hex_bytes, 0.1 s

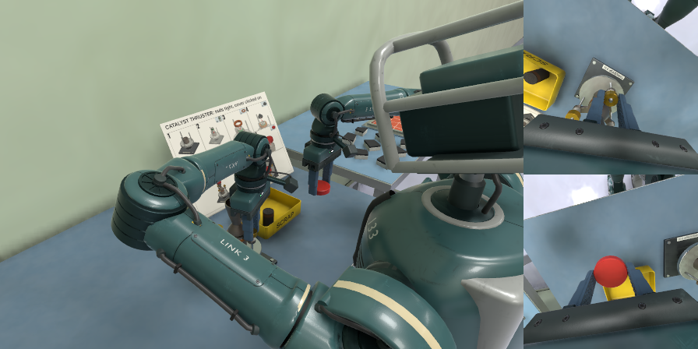R 151 515 832, 0 100 0, -64 0 -77, 54. L -24 537 670, -1 100 0, -38 0 -93, 23. Base. Camera 672, 0 50 86, 100 0 0

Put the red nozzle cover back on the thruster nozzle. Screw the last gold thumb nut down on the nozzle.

8008008008008008009628008008008028009F1E10800800800
